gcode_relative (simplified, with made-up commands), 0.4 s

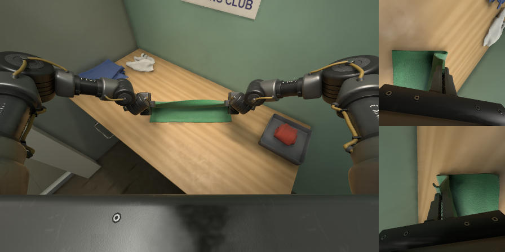R 666 -229 929, 67 0 -74, -74 1 -67, 4. L 651 219 939, 67 1 -74, 74 0 67, 3. Base. Head 0 57. Camera 120 0 1533, 54 0 -84, 0 -100 0

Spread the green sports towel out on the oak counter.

T1 G91 G1 X-17.8 Y-0.3 Z-16.4 A0.0 B-3.7 C0.0 S1.3
T2 G91 G1 X-21.4 Y0.5 Z-20.1 A0.0 B-3.4 C0.0 S2.8
